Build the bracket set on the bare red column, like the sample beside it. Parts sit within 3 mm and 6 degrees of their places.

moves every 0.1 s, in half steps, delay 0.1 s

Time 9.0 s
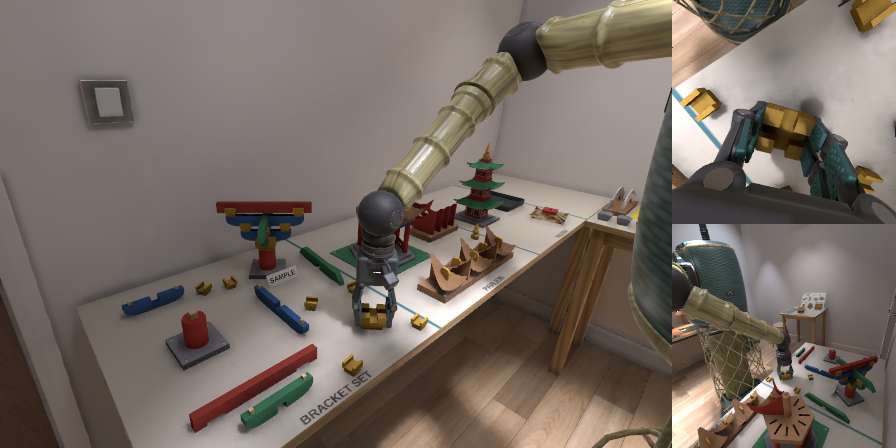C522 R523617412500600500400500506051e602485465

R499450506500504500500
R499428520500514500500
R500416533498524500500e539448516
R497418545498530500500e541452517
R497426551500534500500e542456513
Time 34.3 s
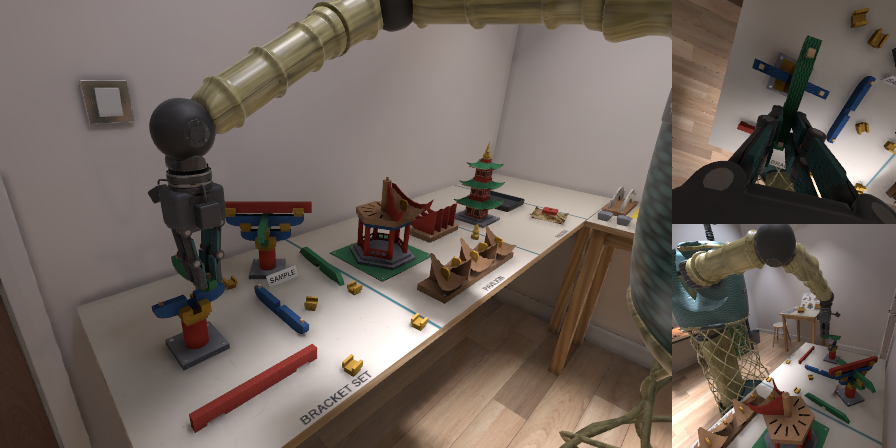C522 R445576383500600500569500572014e527464453

R486540507
R496534501500502502500
R498520500
R500512500500500500500
hold
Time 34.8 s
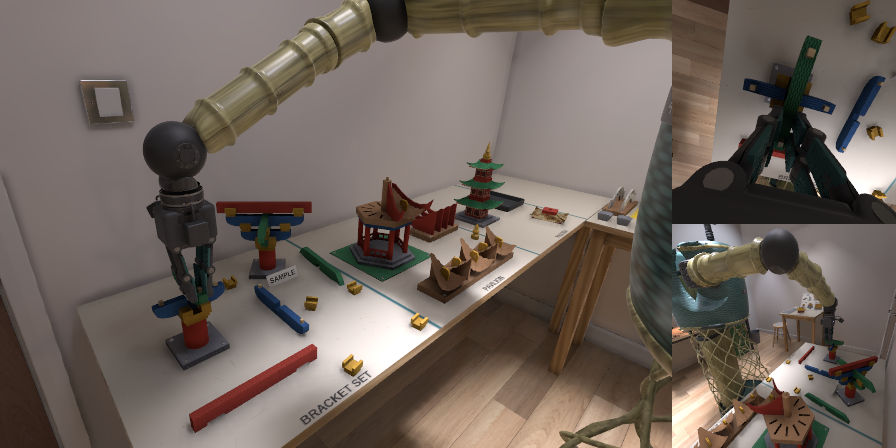C522 R441584385500600500575500566014e525469451

R500504498
hold
hold
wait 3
R500506500
R500514498500498500500
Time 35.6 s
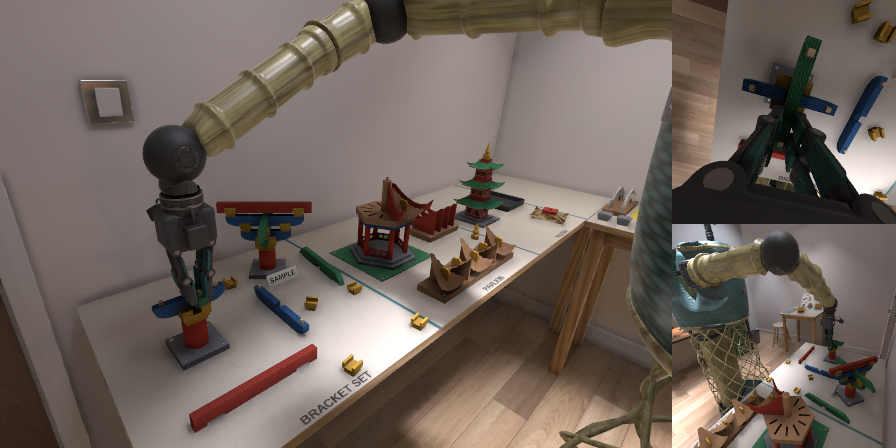C522 R441585385500600500575500566014e524470451

R500516498
R500512500e501516502
R500510500e501514502
R500510500
R500512498
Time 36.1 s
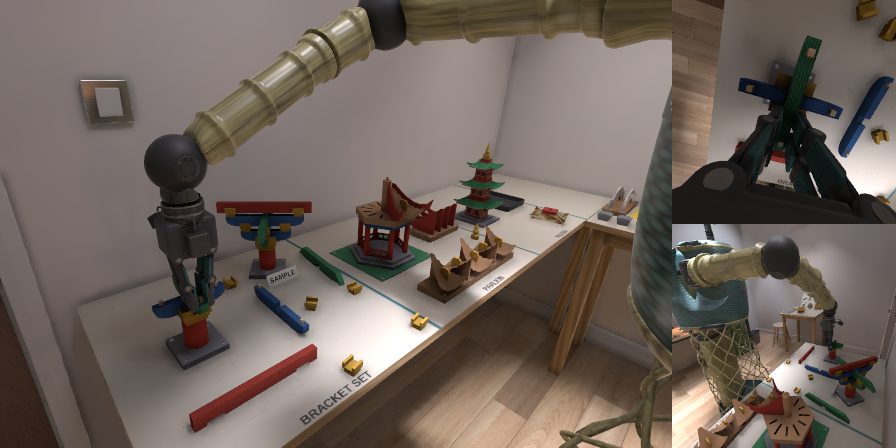C522 R441589385500600500574500567014e524473451

R500510498
R500508498
R500504500
R500502500
hold
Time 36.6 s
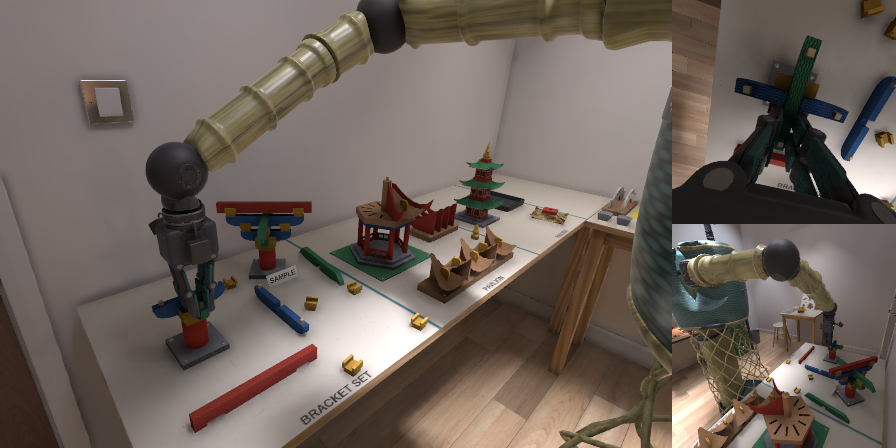C522 R442592385500600500574500567014e524474450

hold
hold
R500500498500500500510
hold
hold
hold
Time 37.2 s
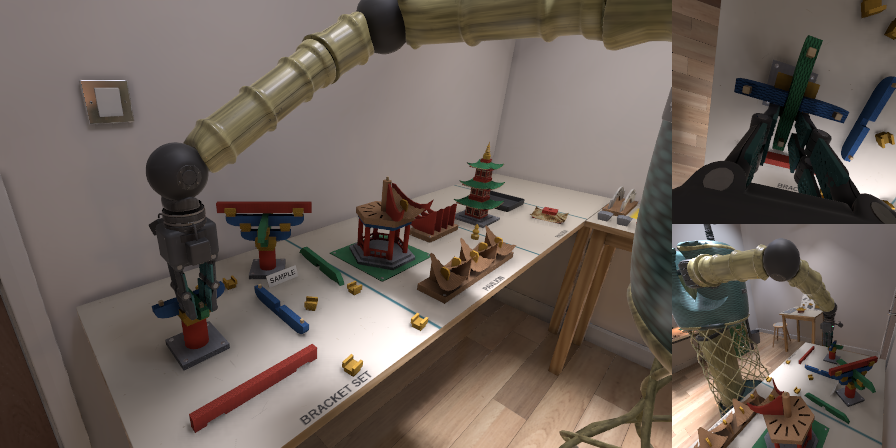C522 R442592385500600500574500567025e524474450

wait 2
R500474500
R502450499
R509438498
R521440497500498500505
R547464493500494500500
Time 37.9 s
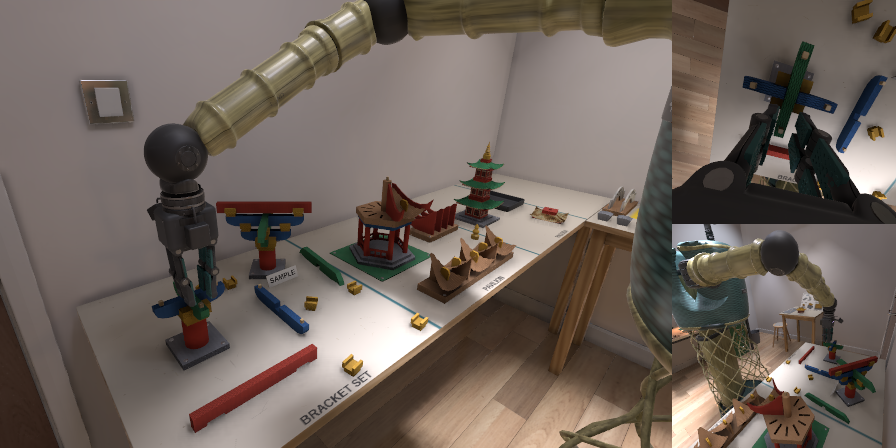C522 R442583385500600500574500567025e525469452

R572494491500490500505
R591516490500488498500
R602524489499486498505e539506533
R604528487498486500500e541508533
R602526487500486500504e536508528
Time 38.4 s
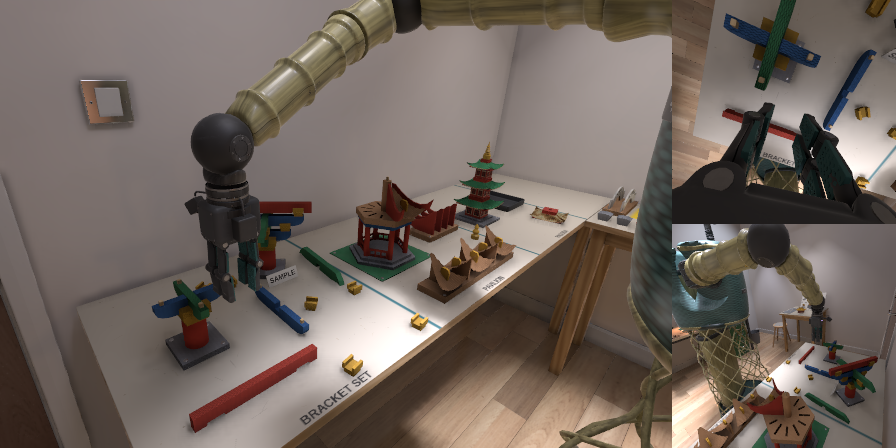C522 R463581383500600500568500574038e535465460

R602526487500486498500e536510528
R604528487500486498504
R604528487500486498500
R602528487500486498500
R596534489500488500500
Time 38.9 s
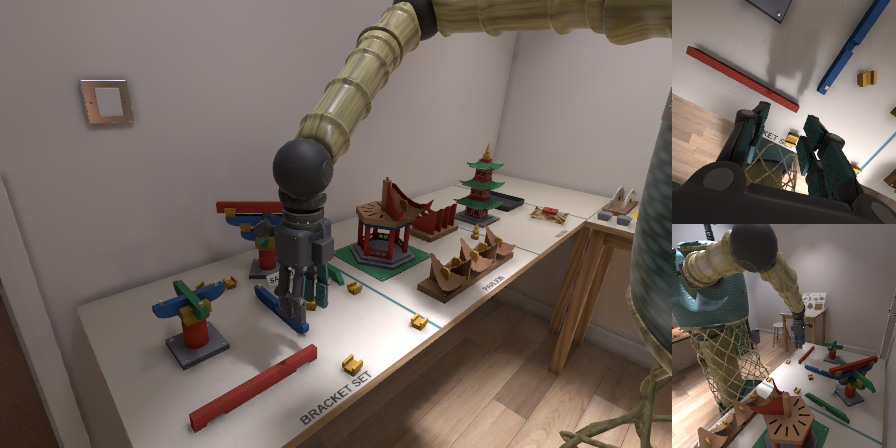C522 R492589380500600500557500582046e544467467

R583540490498492500500e527534517
R555548493499496498500
R528552497500498498500
R509544496
R502532499
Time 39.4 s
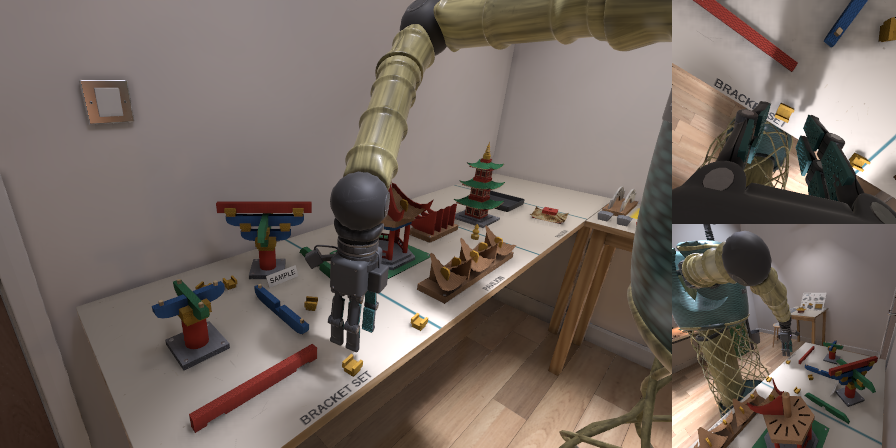C522 R511601378500600500551500586046e549476470

R502520500
R502512500
R500506500
R499504498
hold
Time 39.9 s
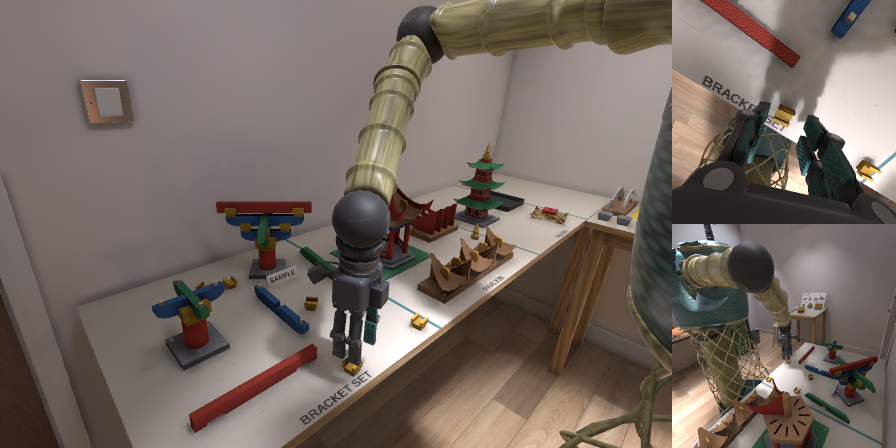C522 R511607378500600500551500586046e548479469

hold
hold
R498516500500512500500
R498532500500522500500
R498536500500520500500
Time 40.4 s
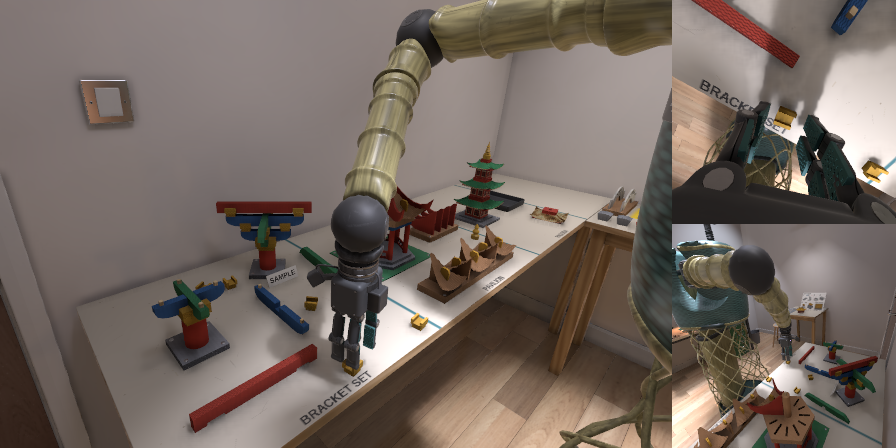C522 R511609377500600500556500583046e547481469

R500536498500516500500
R500528500
R500520498
R500510498
hold
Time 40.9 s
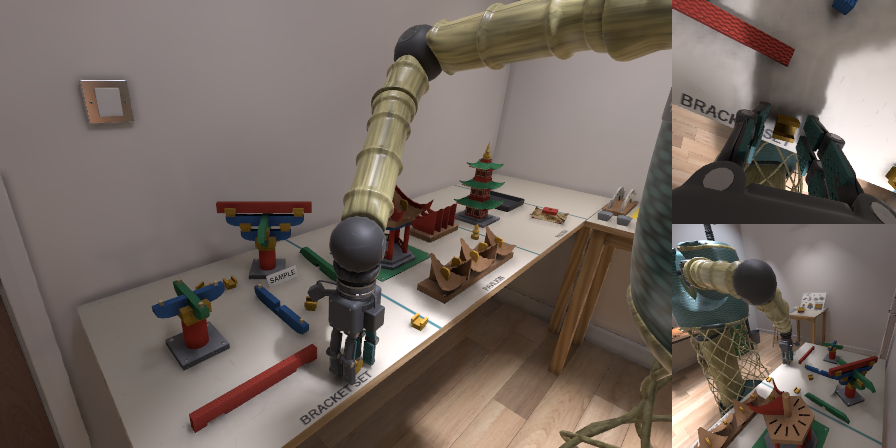C522 R511617377500600500564500577046e547488467

hold
R500500500500500502476
hold
hold
hold
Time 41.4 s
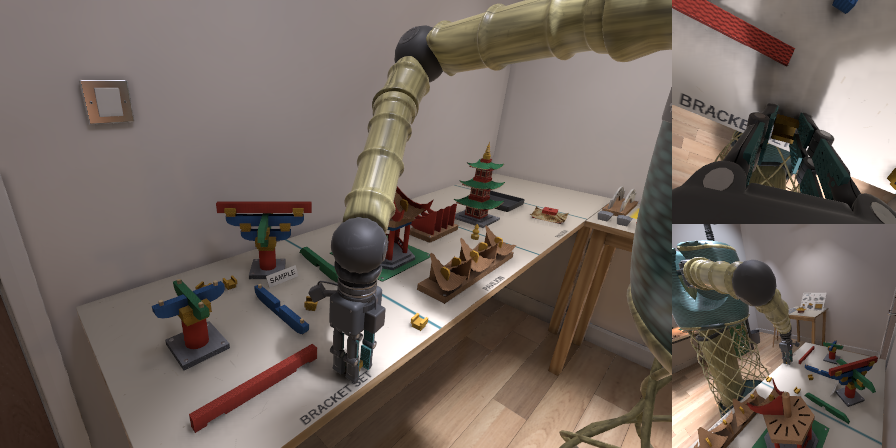C522 R511617377500600500564501577026e547488468

hold
hold
R498476500e507488506
R492452500500496498500e504468507
R475440500500484498500e492452500
R458438502500474500500
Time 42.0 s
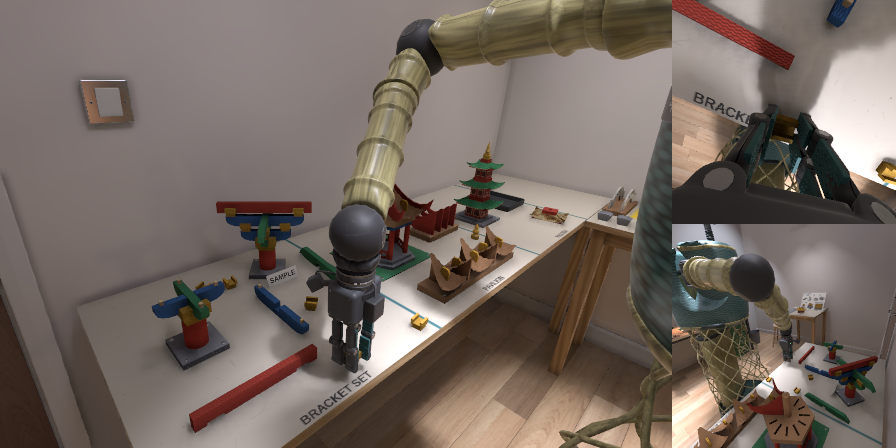C522 R509610377500600500561500579026e548485469

R448446503500466500500
R445460505500464500500
R443466504500464500500
R444468502500464500500
R444468502500464500500
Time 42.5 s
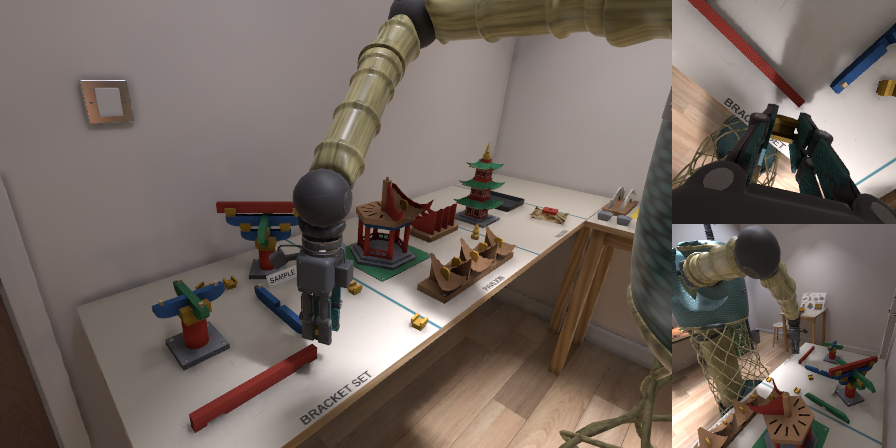C522 R495598378500600500533500595026e542471465

R443468504500464500500
R446468503500464500500e483476485
R443466504502464500500
R445468505500464500500
R443468504500464500500
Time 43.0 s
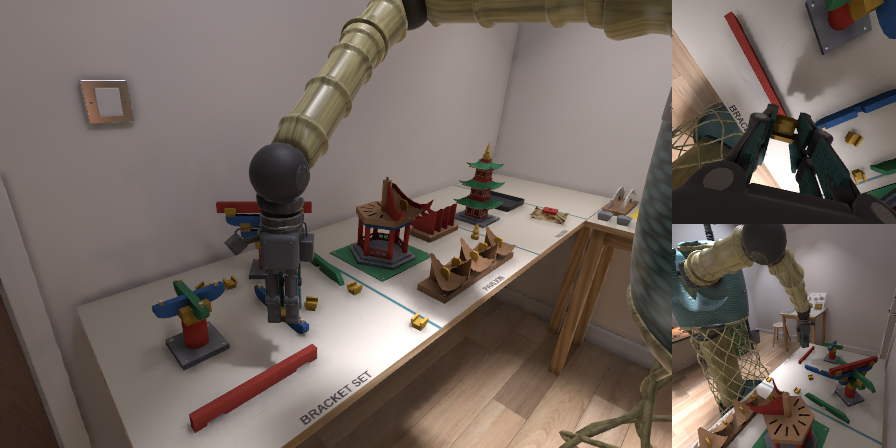C522 R479589379500600500498500600026e536463461

R443468504500464500500
R446468503500464500500
R446468503500464500500
R443468504500464500500
R443468504500464500500
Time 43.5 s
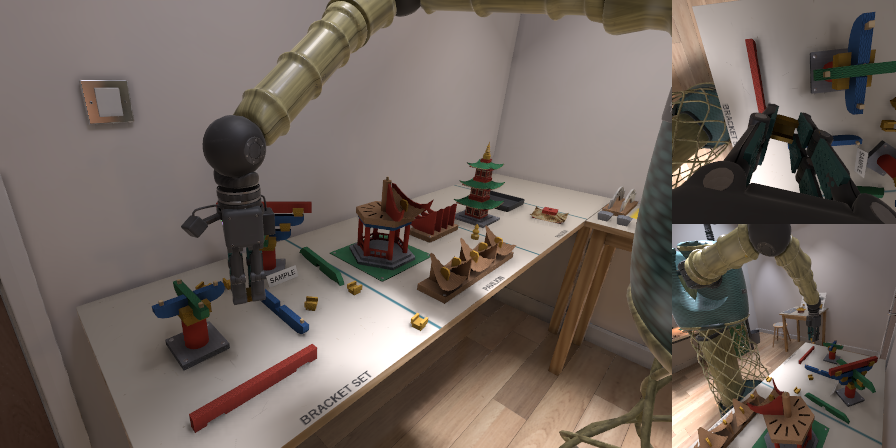C522 R464580381500600500464500593026e531457456

R441468504500464502500
R441470504500466502500
R441476504500468500500
R452502502502478500500
R465530501502488500500e481532487
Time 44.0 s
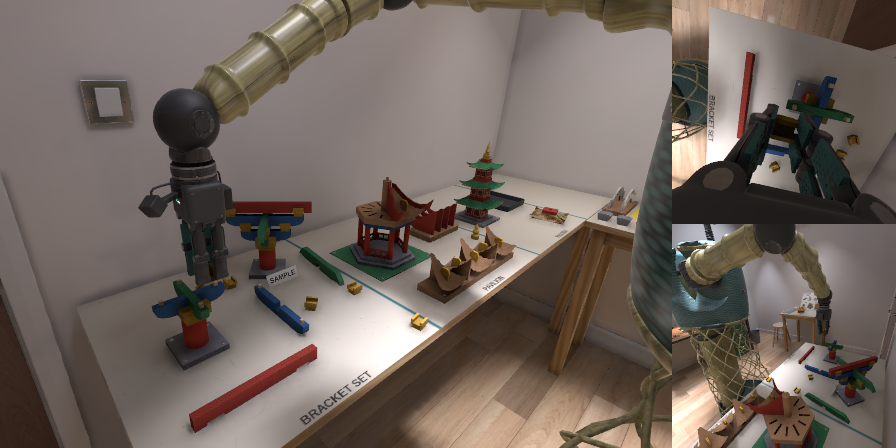C522 R447573382500600500436500577026e527455451

R481538501e487532493
R494532500
R500520498
R502512499
R500506500
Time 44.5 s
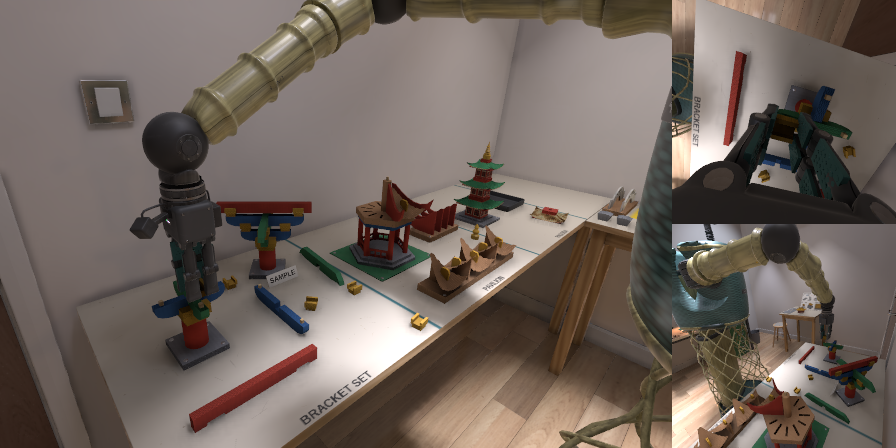C522 R444581382500600500434500575026e523461449

R500504500
hold
hold
hold
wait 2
R501508502
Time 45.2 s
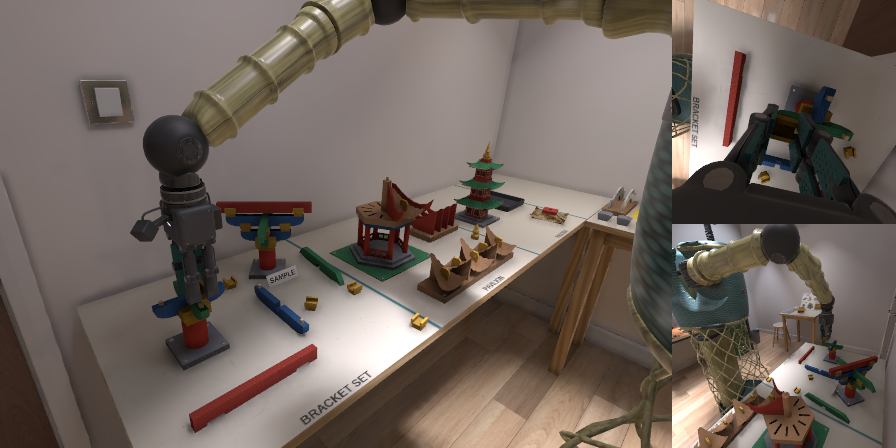C522 R444581382500600501434500575026e523462448

R503516505500498500500
R501518502
R500514500
R500510500
R500508500
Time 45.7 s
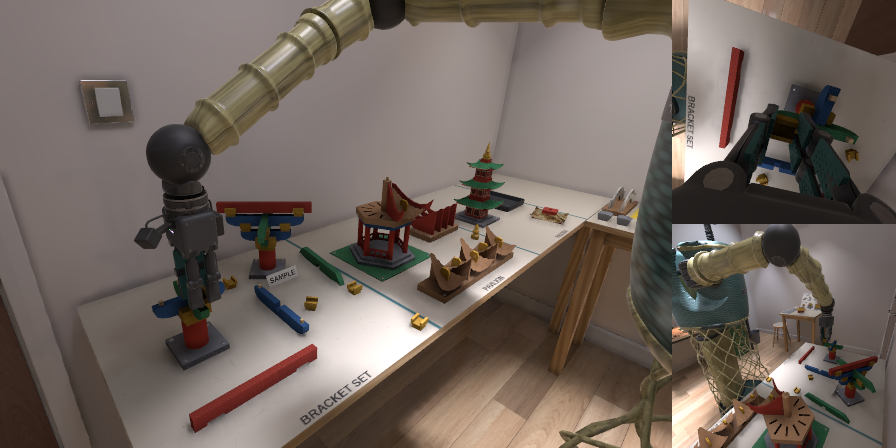C522 R444585383500600500433500575026e522464448

R500508498
R500506498
hold
hold
hold
R500500500500502500510
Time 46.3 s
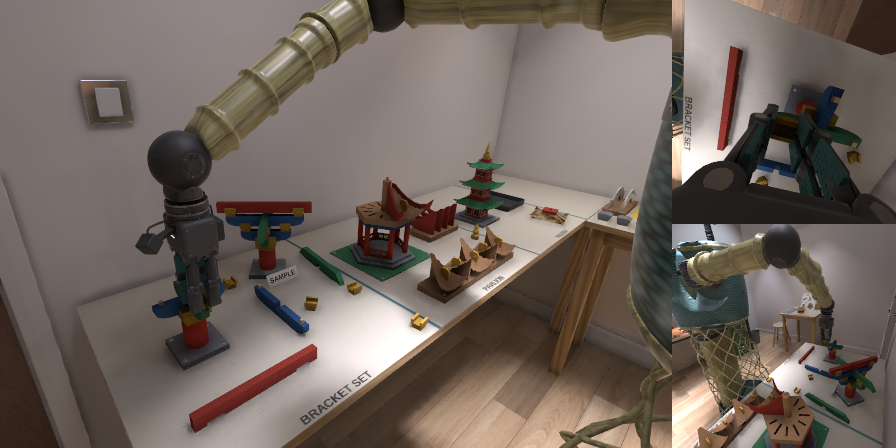C522 R444587383500600500433500575026e522465448

hold
hold
R500498498
hold
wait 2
R500478500
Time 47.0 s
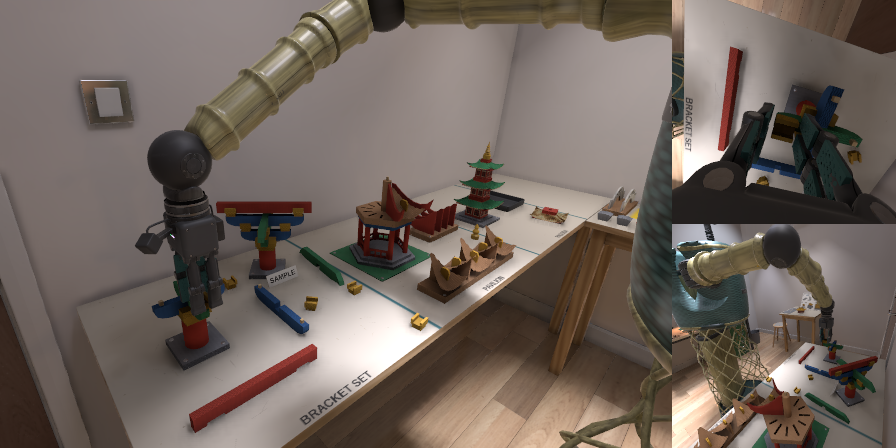C522 R444587382500600500434500575037e522465448

R499456504
R499440514500498500500
R499438529498496500503
R494450556498496500500
R492468581500494498504
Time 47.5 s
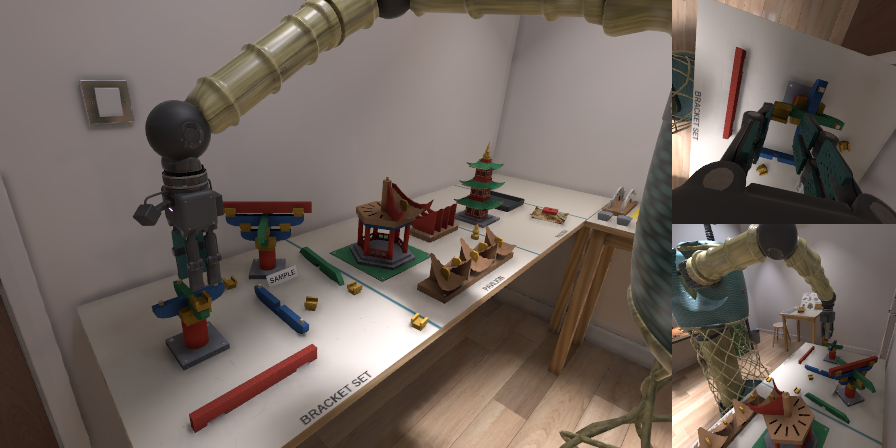C522 R444575386500600500433500574037e526458451

R491474593500494500500
R491478595500494500506
R490480597500492500500
R490480597500492500503
R492480597500492500500
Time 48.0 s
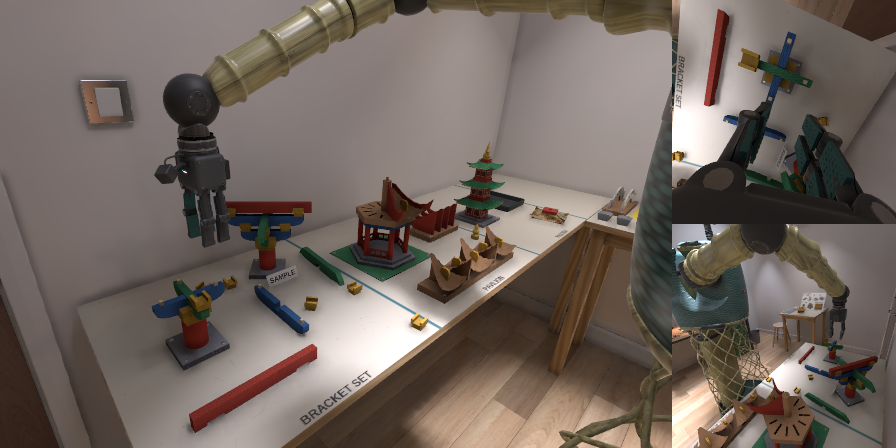C522 R441568411500600499428500570043e537456460

R492480597500492500500
R491482595502494500500
R492486591502494500500
R493502570
R496524550500498500503
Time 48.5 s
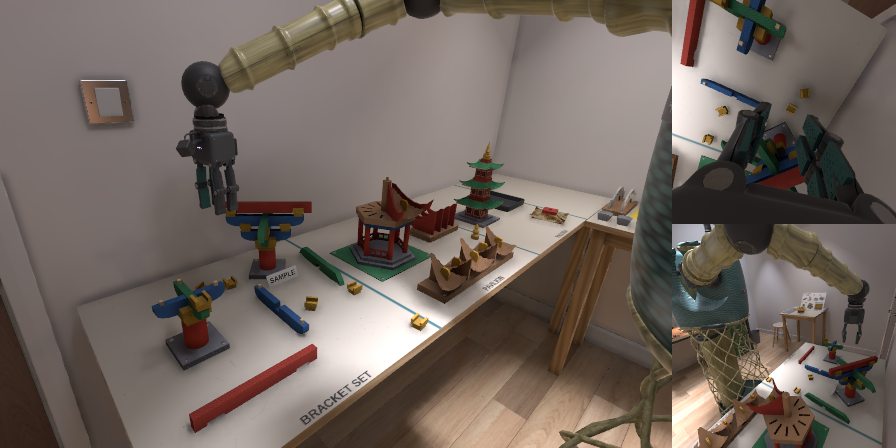C522 R439563437500600499424500565044e545456466

R498556526
R497580512
R500590502
R500588498502500500500e482552491
R501576496
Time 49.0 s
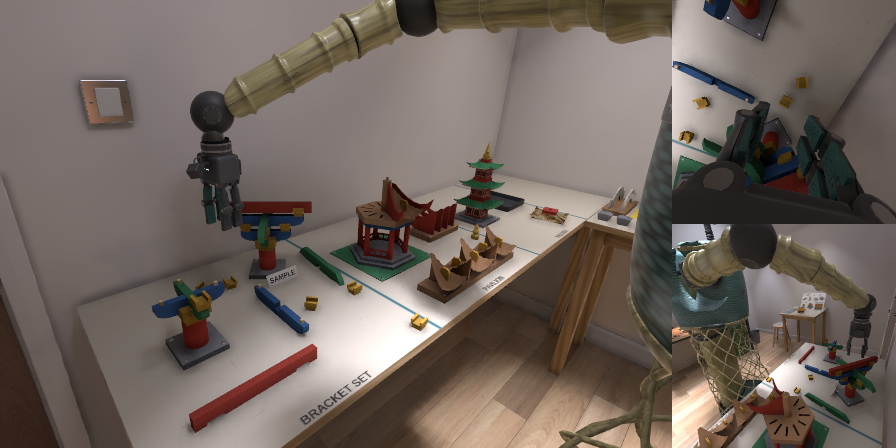C522 R438579445500600499423501564047e543466466

R500562498
R500544498
R500534498
R500520500
R500512500
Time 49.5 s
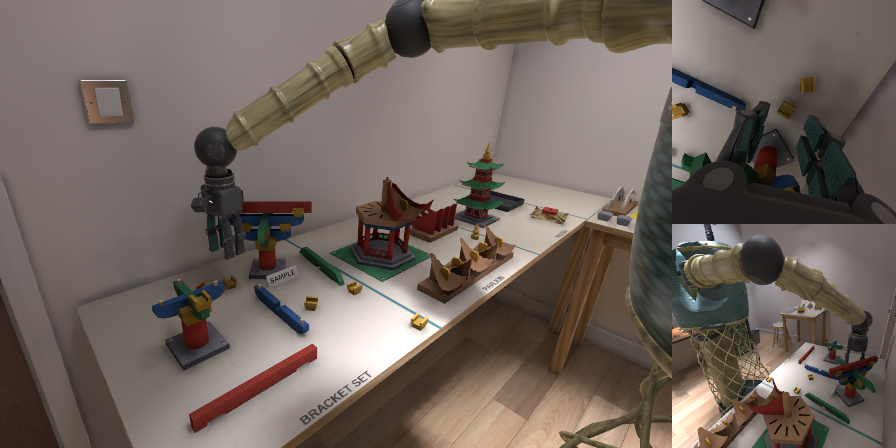C522 R438595445500600500423500564047e540476464

R500506498
hold
hold
hold
hold
R500514500500514500500
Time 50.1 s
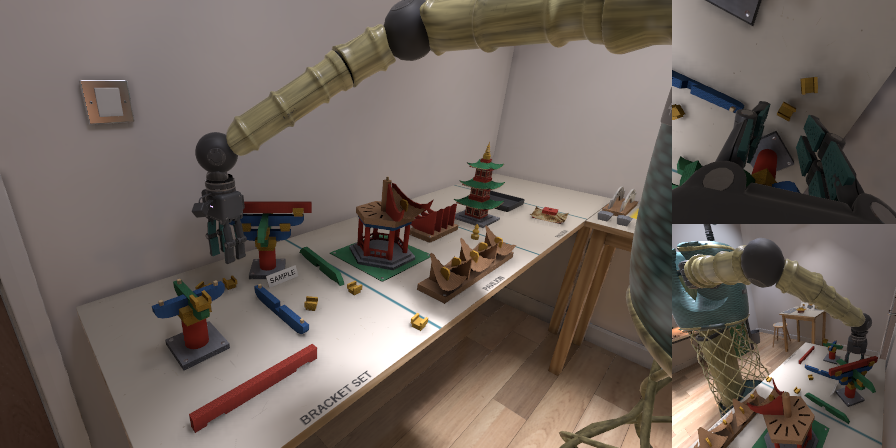C522 R438597445500600500423500564047e539477463

R500528502500526500500
R498534501500530500500
R498536501500528500500
R500540502500518500500
R499544504
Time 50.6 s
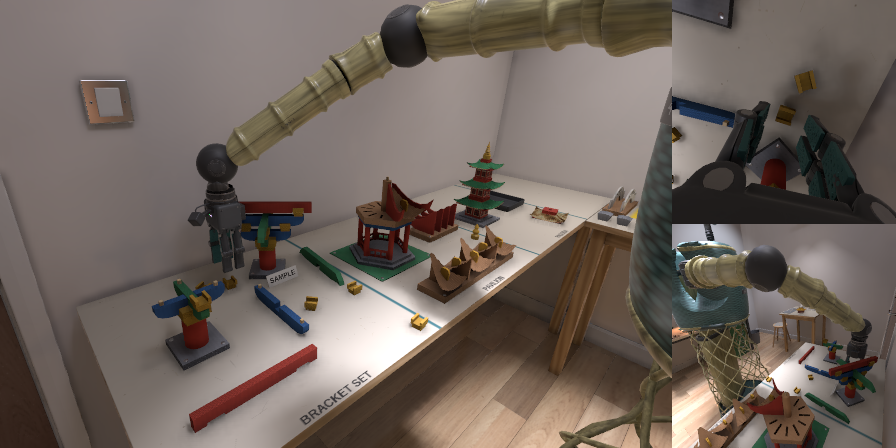C522 R438604445500600499438501578047e537481462

R500546502
R500542500
R500532498
R500522500
hold
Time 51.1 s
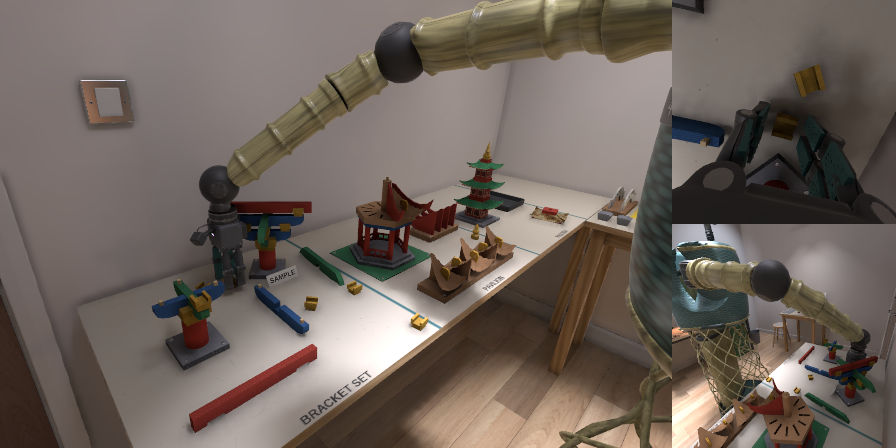C522 R437616446500600499440501580047e535488459

R500502498
R500500498502500500475
hold
hold
hold
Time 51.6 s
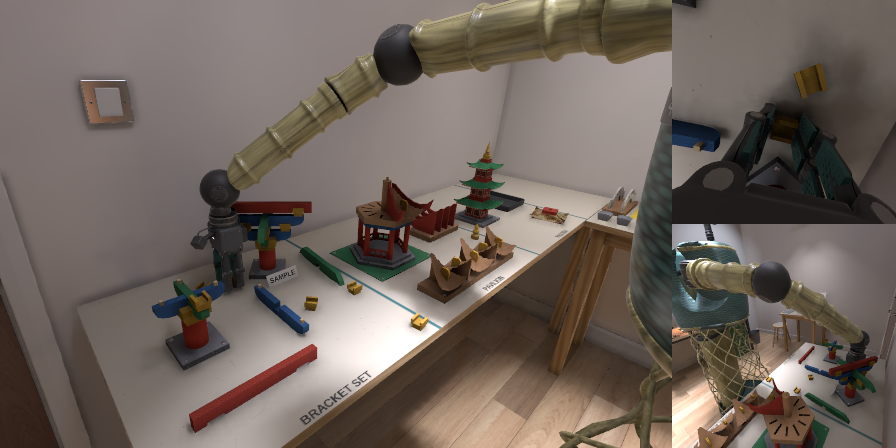C522 R437617446500600500440500580026e535489459

hold
hold
R500474500
R500446500
R500418500
R500402498
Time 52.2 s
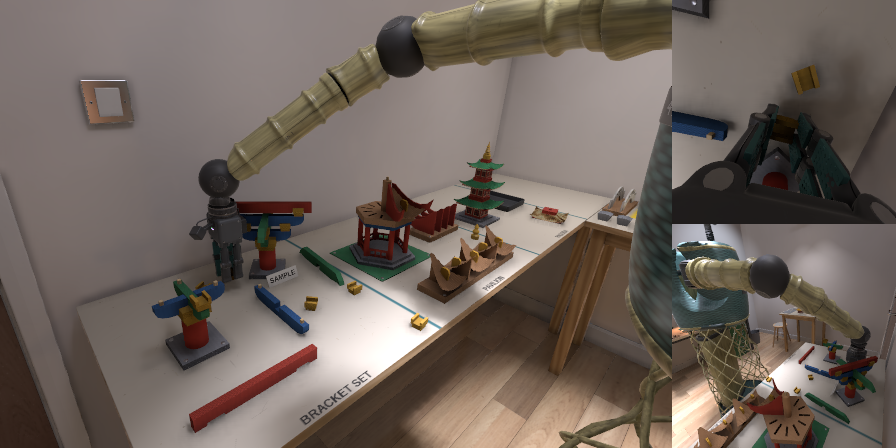C522 R438609446500600500440499580026e536485460

R499392498
R499392498
R499390498
R500394500
R498404493
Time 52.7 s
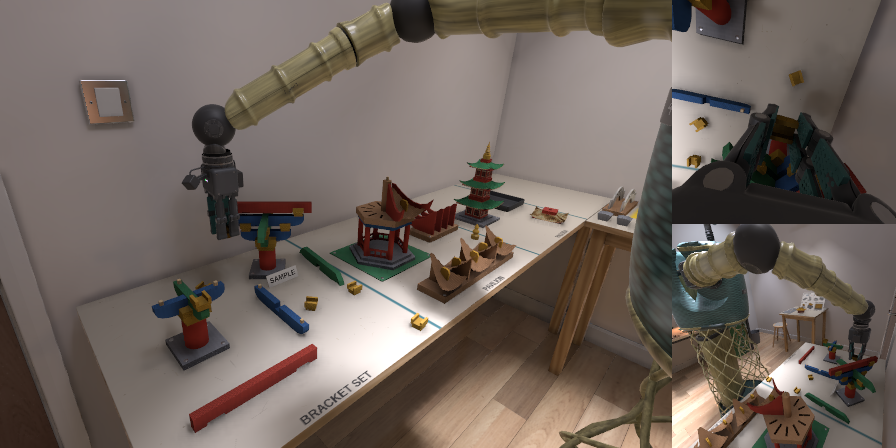C522 R437580446499600500440499580026e542468465

R494416482499498498500
R490446458
R486476434500496500500
R479496412500494500500
R476508399500494500500
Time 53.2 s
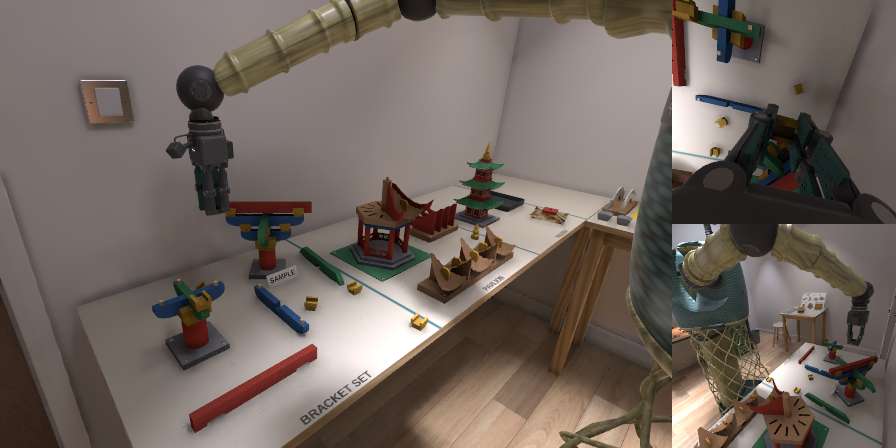C522 R435565435500600500438500579026e542458464

R477512395500494500500
R476514397500494500500e452512463
R479518404500496500500
R482526417500496500500
R488538443
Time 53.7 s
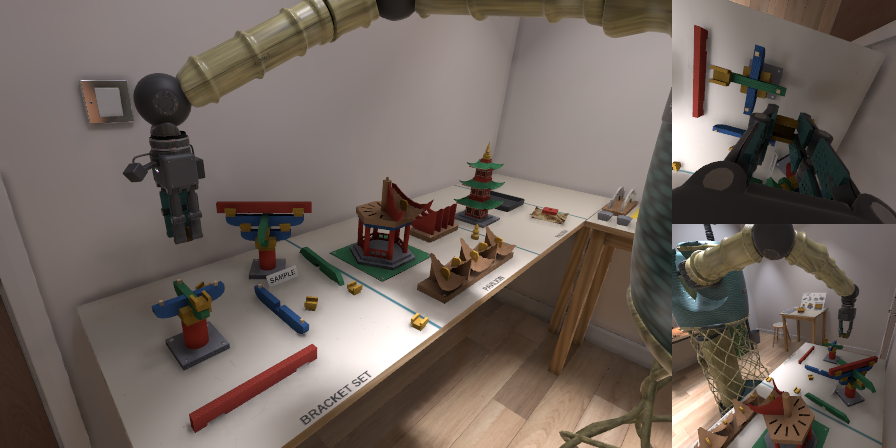C522 R429569407501600500434500575026e529459454

R493548469
R497544487
R499534496
R500520498
R500512498
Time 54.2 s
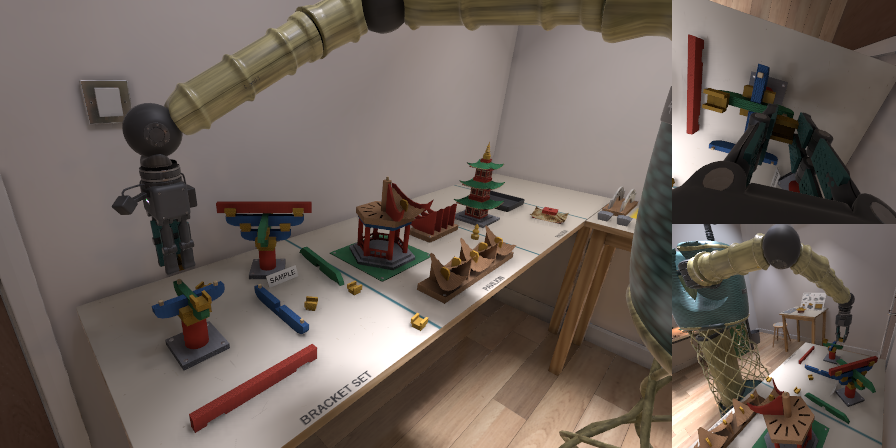C522 R427580401501600500434500575026e522465448

hold
R501504502
hold
hold
hold
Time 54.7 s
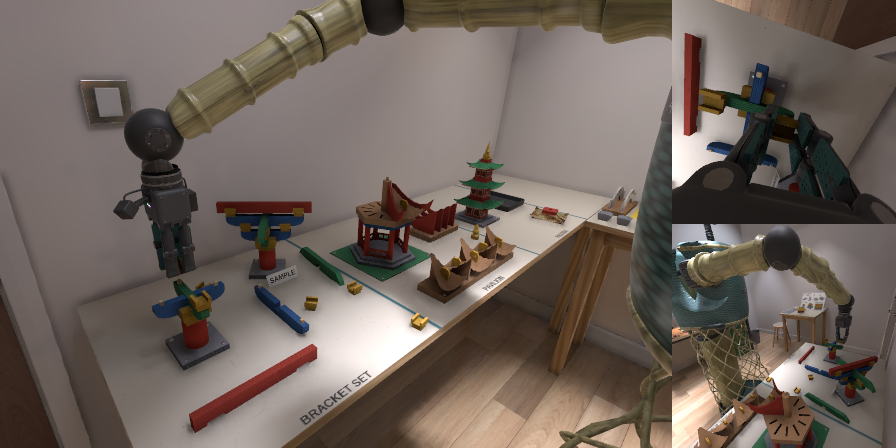C522 R427581401500600500434500575026e522466448

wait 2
R500510498
R500520498
R500520498
R498512500
R498510500
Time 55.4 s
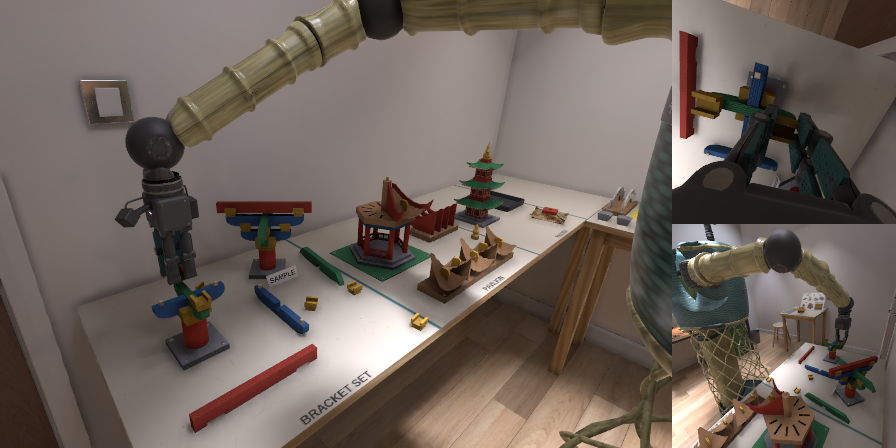C522 R428585401501600500434500575026e522468448

R500510500
R500508498
hold
R500502498
hold
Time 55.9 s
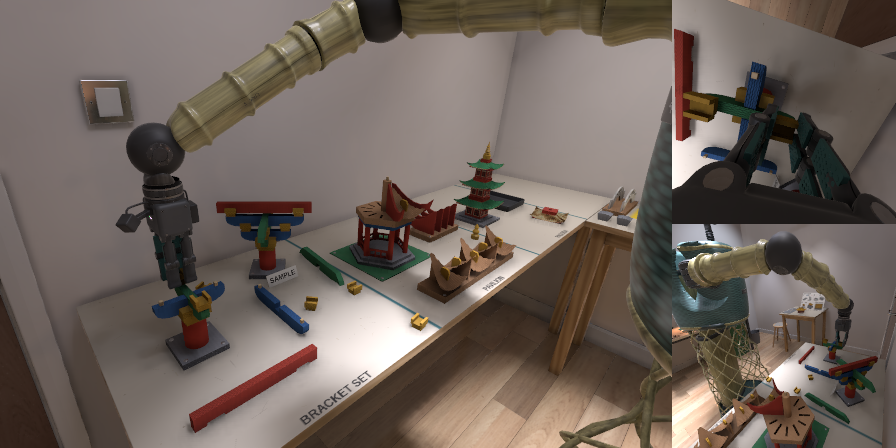C522 R427587401500600500434500575026e521470447

hold
hold
R500498500500500500510
hold
hold
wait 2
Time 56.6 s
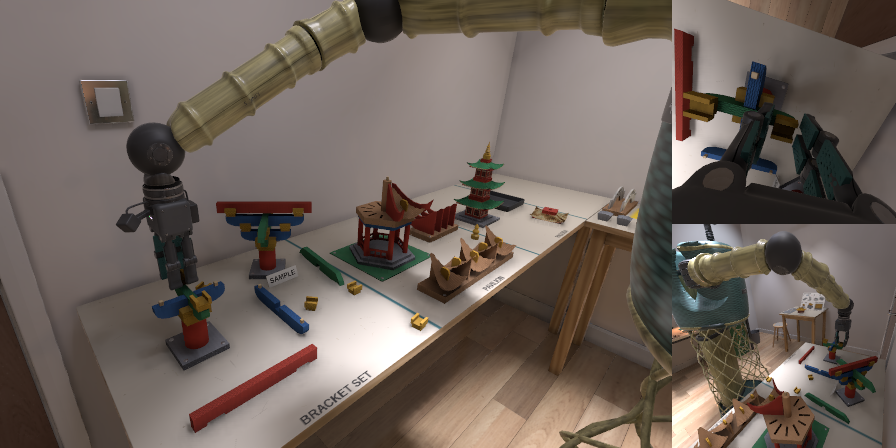C522 R427587401500600500434500575037e521470447

hold
R500476500500502500500
R499454504500504500500
R498452518500516500500
R498466532500528500503
R496486542500534500500
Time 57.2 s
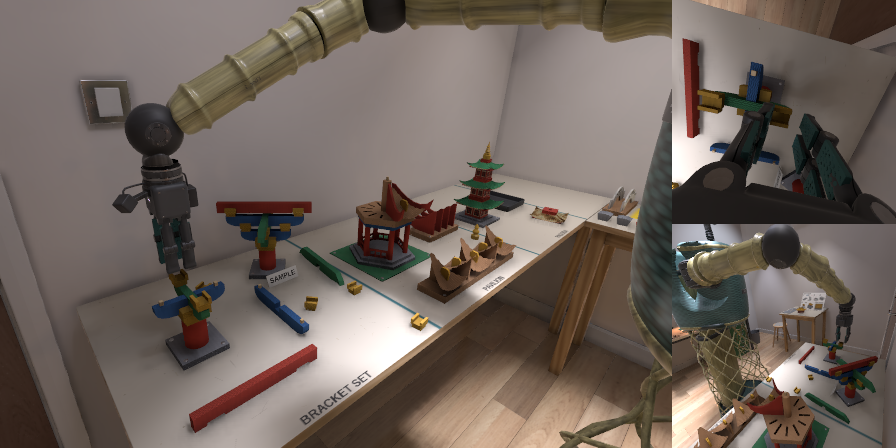C522 R427579404500600500441500581037e523465449

R495502546500536500500
R495510544500536500500
R496514542500536500503
R497516545502538500500
R497520545502538500500
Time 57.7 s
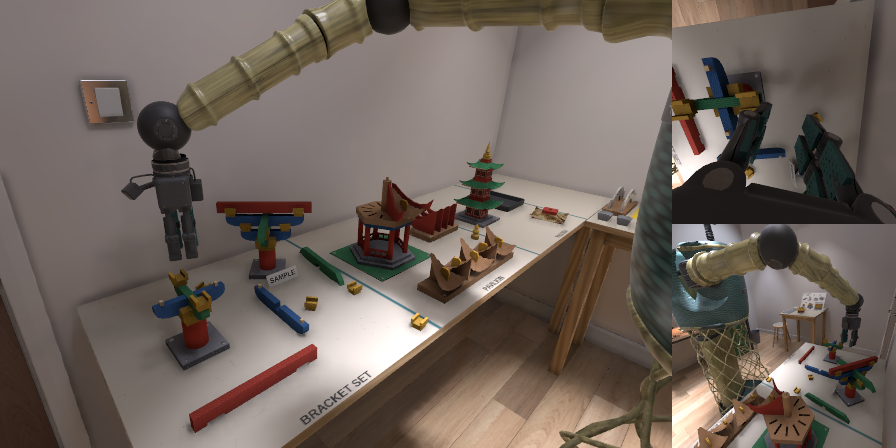C522 R426580416500600499472501596043e526465452

R496524547500538500500
R497528545500536500504
R495530544502536500500
R495532546502538500500
R495540546500536500500
